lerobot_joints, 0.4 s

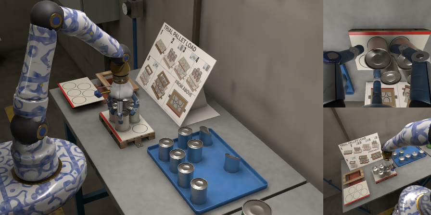R joints -33 16 -15 119 6 45 -46, 418 126 96, -1 0 -100, 51 86 0, 63, tips 0 -39 146, 35 20 147, -34 20 147. Torso joints 537. Base. Camera -111 -1189 1048, 39 74 -55, 89 -46 1
{"j1.pos": -32.6, "j2.pos": 16.4, "j3.pos": -15.2, "j4.pos": 119.3, "j5.pos": 6.3, "j6.pos": 45.4, "j7.pos": -46.2, "grip.pos": 45, "thumb_x.pos": 0.0, "thumb_y.pos": -39.1, "thumb_z.pos": 146.2, "index_x.pos": 35.2, "index_y.pos": 20.1, "index_z.pos": 146.5, "middle_x.pos": -34.2, "middle_y.pos": 19.6, "middle_z.pos": 146.6, "t1.pos": 536.7, "forward.pos": 0.0, "left.pos": 0.0, "turn_left.pos": 0.0}

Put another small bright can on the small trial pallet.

{"j1.pos": -31.3, "j2.pos": 13.4, "j3.pos": -16.0, "j4.pos": 115.5, "j5.pos": 5.0, "j6.pos": 52.1, "j7.pos": -47.1, "grip.pos": 45, "thumb_x.pos": 0.0, "thumb_y.pos": -38.8, "thumb_z.pos": 146.1, "index_x.pos": 34.1, "index_y.pos": 20.3, "index_z.pos": 146.5, "middle_x.pos": -34.9, "middle_y.pos": 20.3, "middle_z.pos": 146.6, "t1.pos": 536.7, "forward.pos": 0.0, "left.pos": 0.2, "turn_left.pos": 0.0}
